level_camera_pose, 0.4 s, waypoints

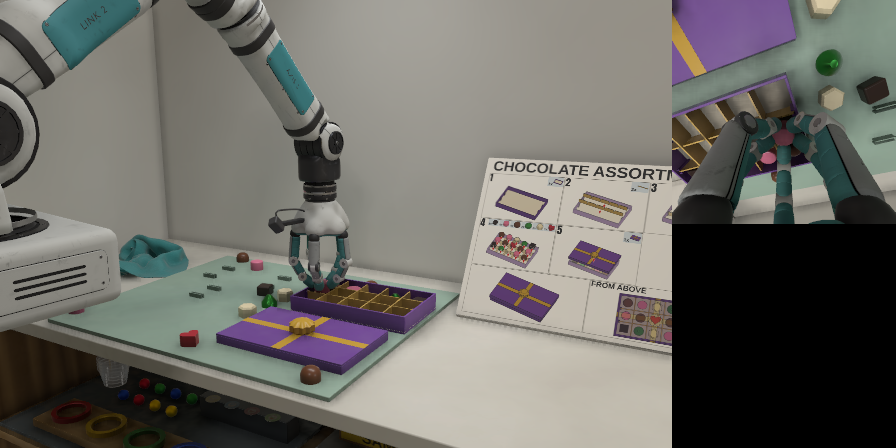R -30 348 1114, 0 100 0, 23 0 97, 22, tips 0 -19 147, 18 -6 146, 11 15 146, -11 16 146, -18 -6 146. Base. Camera 401, 0 21 98, 100 1 0
R492587529500600500523500597022t500500500i500500500m500500500r500500500l500500500 B500500500

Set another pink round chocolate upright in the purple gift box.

R493587529499600500523500597023t500499500i501500500m500501500r499500500l499500500
